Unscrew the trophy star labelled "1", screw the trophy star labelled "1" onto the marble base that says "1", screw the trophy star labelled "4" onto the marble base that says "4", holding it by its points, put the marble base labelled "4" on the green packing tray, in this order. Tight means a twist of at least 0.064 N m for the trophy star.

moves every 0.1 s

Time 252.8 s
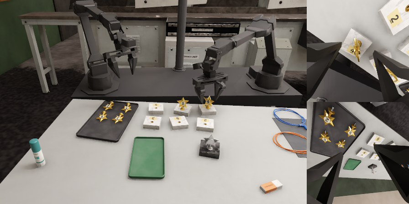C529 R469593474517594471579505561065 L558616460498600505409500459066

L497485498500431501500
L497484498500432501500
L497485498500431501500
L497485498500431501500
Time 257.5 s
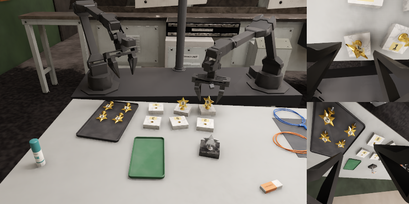C529 R469593474517594471579505561065 L558616460498600504404497526066

L498483498500432501500
L498483498500432501500
L498483497500432501500
L498483497500432501500
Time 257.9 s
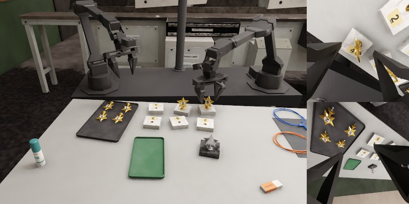C529 R469593474517594471579505561065 L558616460498600504413500451066

L498483497500432501500
L498483497500432501500
L498483497500432501500
L497483498500431501500
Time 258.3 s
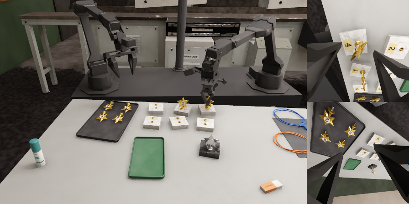C529 R469593474517594471579505561065 L558616460498600504473503404066

L497483498500431501500
L497483498500432501500
L497483498500432501500
L497483498500444501500
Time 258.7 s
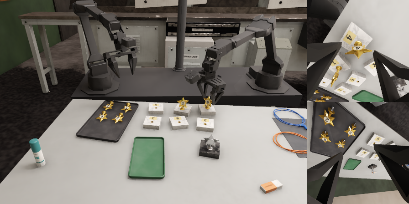C529 R469593474517594471579505561065 L558616460498600504550505413066

L497483498499464502500
hold
L497483498
hold
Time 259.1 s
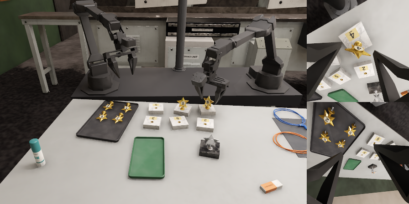C529 R469593474517594471579505561065 L558616460498600504574504432066

hold
L497483498498500503460
L497483498498500503460
L497483498498500503460
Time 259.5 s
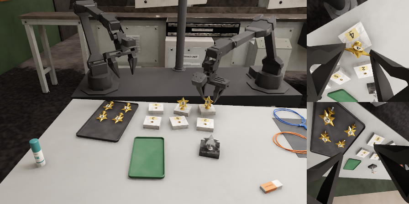C529 R469593474517594471579505561065 L558616461498600504574504433050

L496483498497500503490
L498490500498500502490
L501501503500500500490
L502507505501512499500
L502507505501534500500
L502506503501554501500
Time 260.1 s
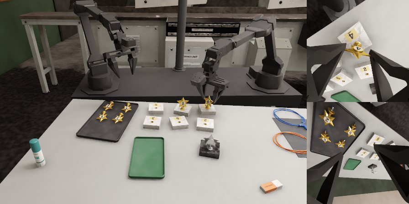C529 R469593474517594471579505561065 L558617461499600504565504424049

L501505503501565502500
L501505503501568502500
L501505503501569502500
L501506503501569502500
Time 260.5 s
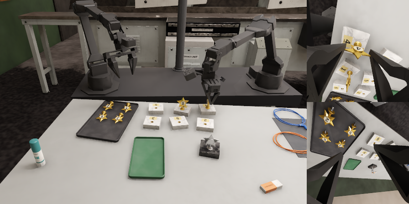C529 R469593474517594471579505561065 L558617461499600504495504400049

L501506503501569502500
L500506503501569502500
L501506503501568502500
L501506503501568502500
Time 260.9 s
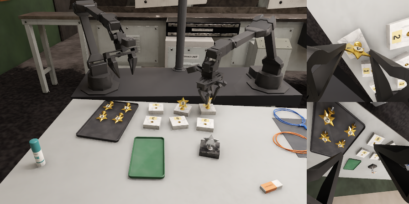C529 R469593474517594471579505561065 L558617460499600504433502426049

L501506503501569502500
L501506503501569502500
L501505503501569502500
L501505502501568502500
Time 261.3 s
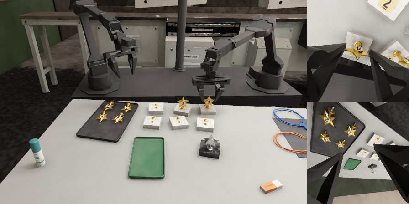C529 R469593474517594471579505561065 L558617460499600504400499495049

L501505502501569502500
L500498501500557503500
L496486499498536504500
L494480498497516505518
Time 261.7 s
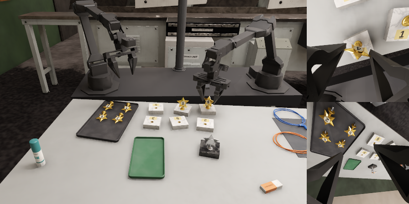C529 R469593474517594471579505561065 L558617461499600504425497566048

L494479498
hold
hold
L496481498498488503500
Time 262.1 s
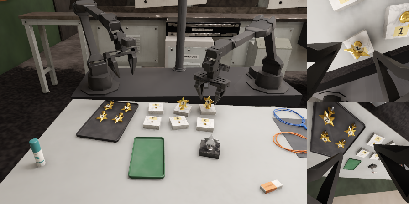C529 R469593474517594471579505561065 L558616461499600504427496569066

L496481498498467503500
L496482498499447502500
L496483498500436502500
L496483498500433501500
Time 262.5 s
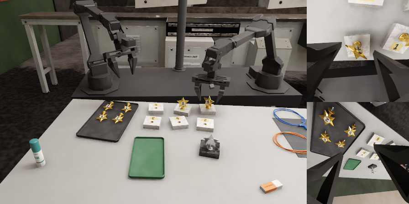C529 R469593474517594471579505561065 L558616461498600504404497527066

L496483498500432501500
L497483498500432501500
L497483498500432501500
L497483498500432501500
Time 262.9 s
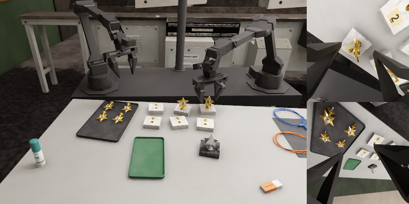C529 R469593474517594471579505561065 L558616461498600505413501451066

L497483498500432501500
L497483498500432501500
L498484498500432501500
L498484498500432501500
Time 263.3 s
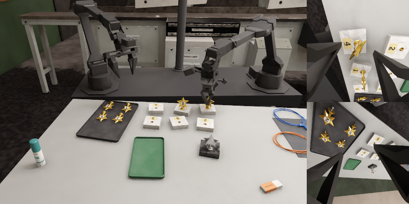C529 R469593474517594471579505561065 L558616461498600504473504404066

L498484498500432501500
L498484498500432501500
L497484498500432501500
L497484498499444501500
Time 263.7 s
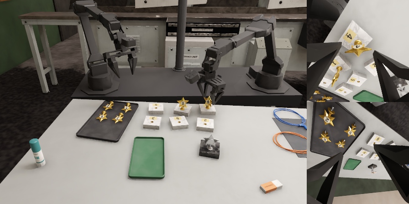C529 R469593474517594471579505561065 L558616461498600504548505413066

L497484498499465502500
L497484498498484503500
hold
hold
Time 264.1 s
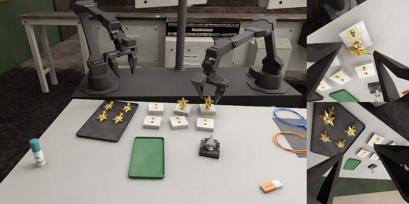C529 R469593474517594471579505561065 L558616460498600504572504431066

hold
L497484498497500503460
L497484498497500503460
L497484498498500503460
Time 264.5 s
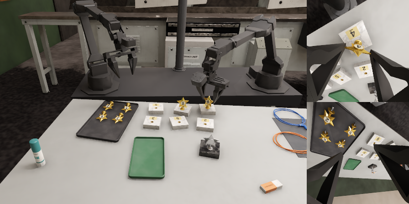C529 R469593474517594471579505561065 L558616460498600504573504431050

L497484498498500503490
L499490499499500502490
L502502501500500500490
L504507502501512499500
L504508502501534500500
L504508502501554501500
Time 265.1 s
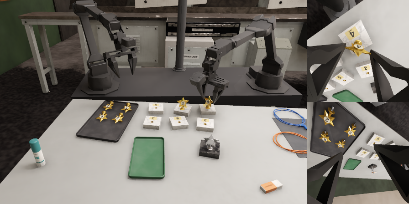C529 R469593474517594471579505561065 L558616460498600504563505423050

L504508502500564501500
L504508501500567501500
L504508501500567501500
L504508500500568501500
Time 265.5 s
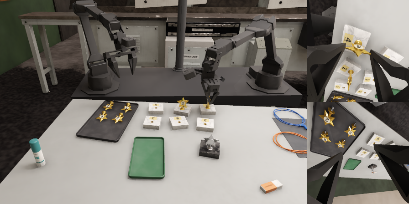C529 R469593474517594471579505561065 L558616461498600504494504400050

L504508500500568501500
L504508499500568502500
L504508499500568502500
L503507499500568502500
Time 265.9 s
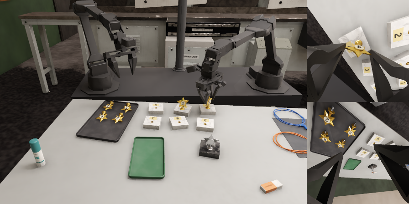C529 R469593474517594471579505561065 L558617461499600505425502434050

L503506499500567502500
L503506499500567502500
L502507499500568502500
L502507499500568502500
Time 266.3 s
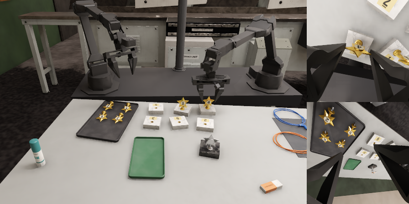C529 R469593474517594471579505561065 L558617461499600505400499506049

L502507500500568502500
L500501499499556503500
L497490497497535505500
L495485496497516505517
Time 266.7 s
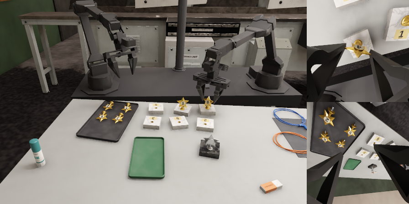C529 R469593474517594471579505561065 L558617461499600504425496566049

L496484497
hold
hold
L497484498498488503500
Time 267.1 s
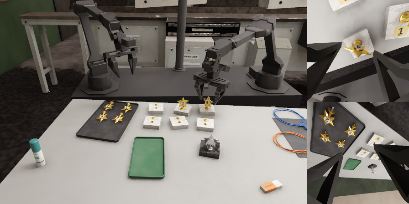C529 R469593474517594471579505561065 L558617460498600504427496569066

L497484498499466503500
L497484498499446502500
L497484498500435502500
L497483498500433501500
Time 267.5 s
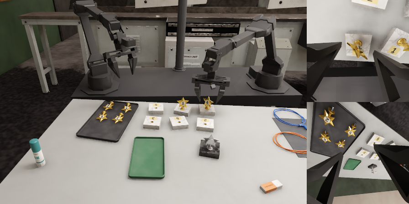C529 R469593474517594471579505561065 L557617460498600504402497517066

L497483498500432501500
L497483497500432501500
L497483497500432501500
L497484497500432501500
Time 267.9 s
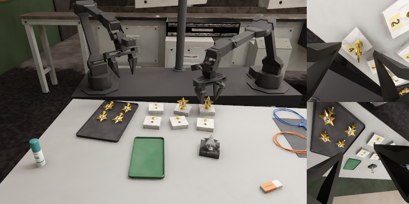C529 R469593474517594471579505561065 L558617460498600504418500443066

L497484497500432501500
L497485497500432501500
L498485497500432501500
L498485497500432501500
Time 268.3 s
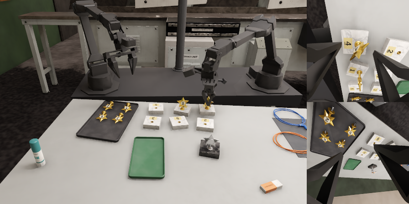C529 R469593474517594471579505561065 L557617460498600504483503402066

L498485497500432501500
L498484497501432501500
L498484497501432501500
L498484497500444501500
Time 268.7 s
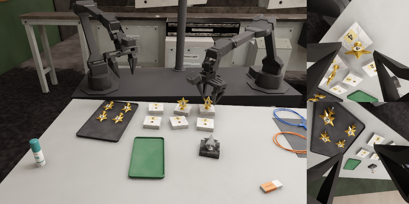C529 R469593474517594471579505561065 L558617460498600504557505418066

L497484497499464502500
hold
hold
hold
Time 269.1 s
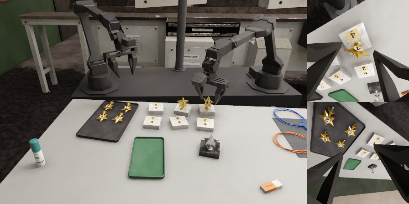C529 R469593474517594471579505561065 L558616460498600504573504432066

hold
L497485497498500503460
L497485497498500503460
L497485497498500503460
L497485497498500503490
L499491499499500502490
L502503502500500499490
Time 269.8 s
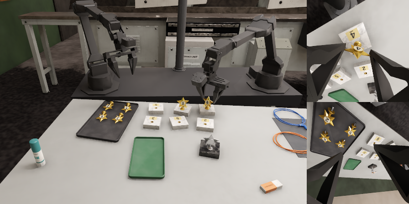C529 R469593474517594471579505561065 L558616460498600504573504432050

L503508503501512498500
L504509503501534499500
L504509503501554500500
L504509503501565501500
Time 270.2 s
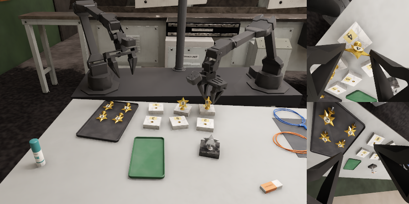C529 R469593474517594471579505561065 L558617460498600504542504409050

L503508503501568501500
L503508503501568501500
L503508503501568501500
L503508503501568501500
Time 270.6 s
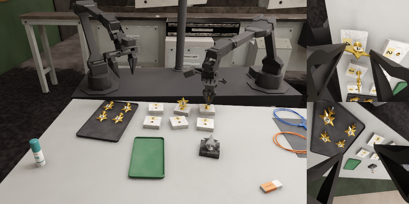C529 R469593474517594471579505561065 L558617460498600504465503406049

L503508503501568501500
L503507503501568501500
L502507504501568501500
L502507504501568502500
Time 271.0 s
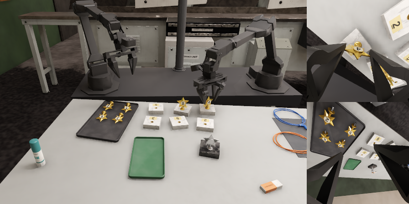C529 R469593474517594471579505561065 L558617460498600504410500457049

L502507503501569502500
L503507503501569502500
L503507503501568501500
L503507503500568501500
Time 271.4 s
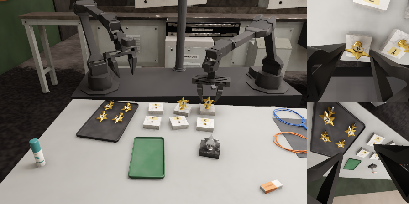C529 R469593474517594471579505561065 L558617460498600504406497534049

L502500503499556502500
L499488502498536503500
L497482501498517504517
L497481501
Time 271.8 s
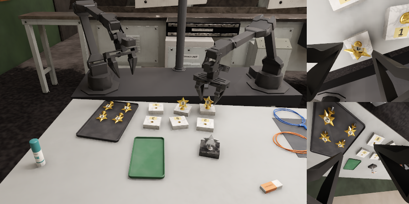C529 R469593474517594471579505561065 L558617460498600504427496568066

hold
hold
L497481499498488503500
L496482498499466502500
L496482498499446501500
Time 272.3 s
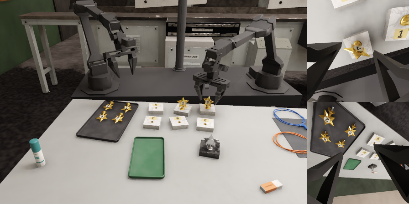C529 R469593474517594471579505561065 L558617461498600505419496559066

L496482498500435501500
L497483498500433501500
L497483498500433501500
L497483498500432501500
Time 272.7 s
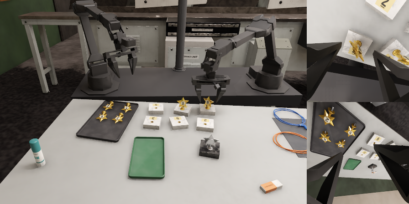C529 R469593474517594471579505561065 L558617461498600504401499488066

L497483498500432501500
L497484498500432501500
L497484498500432501500
L497484498500432501500
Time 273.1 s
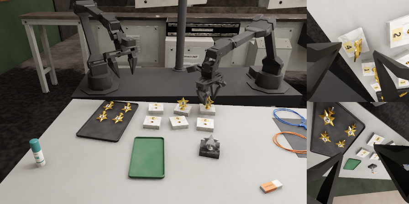C529 R469593474517594471579505561065 L558617461498600504431502428066

L498484497500432501500
L498484497500432501500
L498484497500432501500
L498484497500432501500
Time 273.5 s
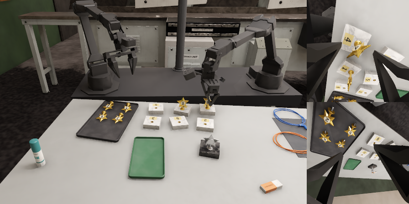C529 R469593474517594471579505561065 L558617461498600504502504400066

L498484497500432501500
L498484498500444501500
L498484498499464502500
hold
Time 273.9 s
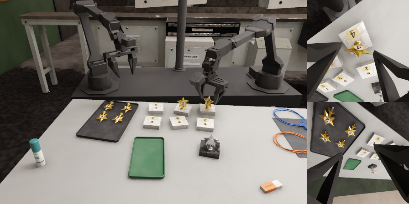C529 R469593474517594471579505561065 L558617461498600504570505429066

hold
hold
hold
L498484498498499503460
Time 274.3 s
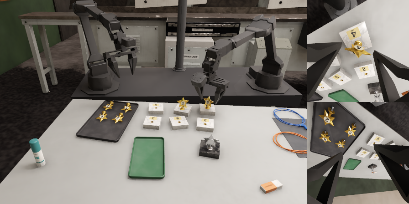C529 R469593474517594471579505561065 L558617461498600504573504432066

L498484498498499503460
L498484498498500503460
L498484498498500503490
L499491499499500502490
L502503501500500499490
L503508503501512498500
L503509503501534499500
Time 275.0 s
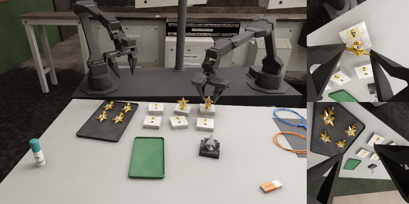C529 R469593474517594471579505561065 L558617461498600504572505430050

L504509503501554500500
L504509503501565501500
L503508503501568501500
L503508503501568502500
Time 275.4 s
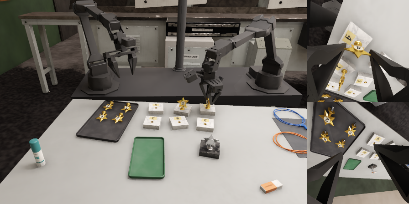C529 R469593474517594471579505561065 L558617461498600504513504401049

L504508503501568502500
L504508503501568502500
L504507503501568502500
L504507502501567501500
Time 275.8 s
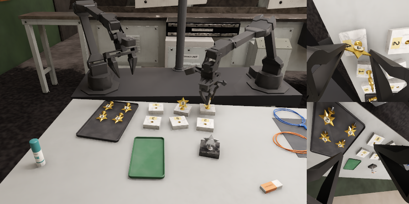C529 R469593474517594471579505561065 L558617461498600504439502421049

L504507502501567501500
L503507502501568502500
L503507502500568502500
L503507502500568502500
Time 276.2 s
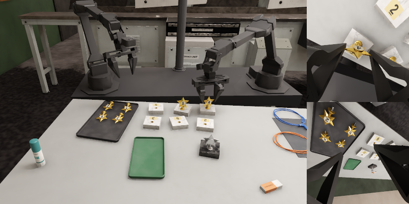C529 R469593474517594471579505561065 L558617461499600505403500476049

L503507501500568502500
L503506501501568502500
L501500500499557502500
L499489498498535504500
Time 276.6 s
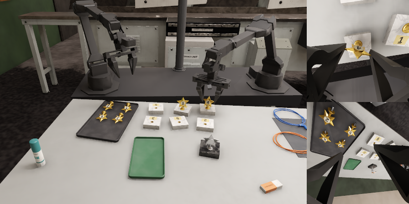C529 R469593474517594471579505561065 L558617461499600504419497558048

L497483497497516504518
L497482497
hold
hold
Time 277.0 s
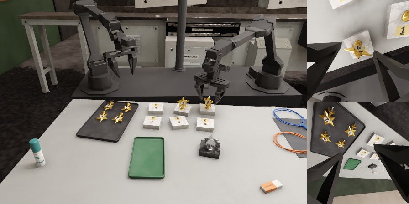C529 R469593474517594471579505561065 L558617461499600504427496569066

L497482497498488504500
L497482497499466503500
L497482497499446502500
L497482497499435502500
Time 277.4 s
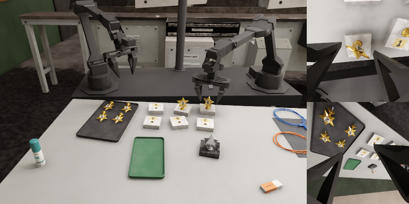C529 R469593474517594471579505561065 L558617461498600505410497544066

L497482497499432501500
L497482497499432501500
L497482497500432501500
L497483498500432501500
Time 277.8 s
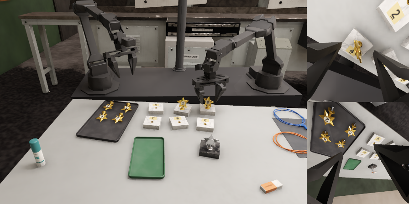C529 R469593474517594471579505561065 L558617461498600504405500469066

L497483498500431501500
L497483498500431501500
L497483498500432501500
L496483498500432501500
